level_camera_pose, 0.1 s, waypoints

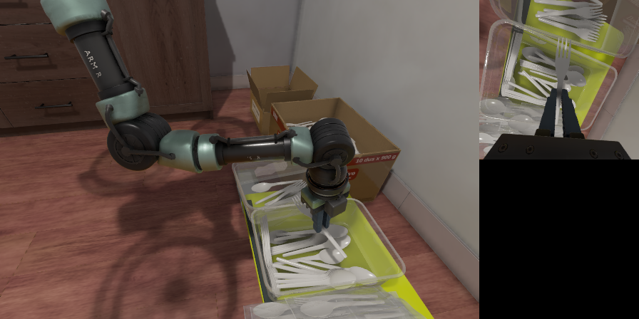R 182 448 312, 18 98 9, 90 -20 39, 9. Camera 836, 0 64 77, 100 0 0
R545612328518598509590480539009

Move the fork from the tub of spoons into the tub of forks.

R544610336512599512576483563006
